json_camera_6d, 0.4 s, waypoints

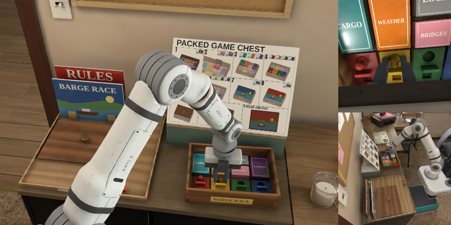R 168 216 1252, 1 77 64, 100 5 -8, 22. Base. Camera 1007, 0 -77 -64
{"arm": {"position": [0.168, 0.216, 1.252], "rotation": [0.094, -0.636, 0.766, 0.996, 0.055, -0.077], "gripper": 0.022}, "base": [0.000, 0.000, 0.000]}

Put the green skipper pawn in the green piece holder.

{"arm": {"position": [0.157, 0.190, 1.230], "rotation": [0.094, -0.631, 0.770, 0.996, 0.055, -0.077], "gripper": 0.022}, "base": [0.000, 0.000, 0.000]}
